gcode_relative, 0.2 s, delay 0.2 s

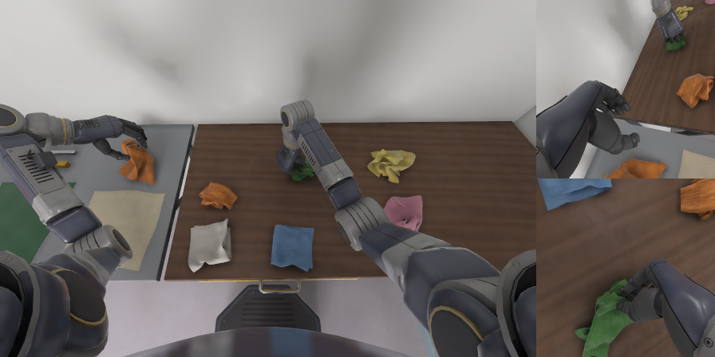R 536 -112 857, 25 -56 -79, -34 72 -61, 1, tips 15 38 125, 21 53 126, 4 54 125, -13 47 121, -28 49 109. L 495 372 1002, 15 -19 -97, -61 75 -25, 40, tips 15 -19 125, 21 -74 126, 4 -75 125, -12 -75 122, -28 -77 109. Base. Head 0 57. Camera 104 1 1471, 54 0 -84, 0 -100 0

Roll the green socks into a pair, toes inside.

T1 G91 G1 X-1.5 Y1.3 Z2.6 A-4.9 B-2.1 C0.0 S0.0
T2 G91 G1 X0.0 Y0.0 Z0.0 A0.0 B0.0 C0.0 S39.3
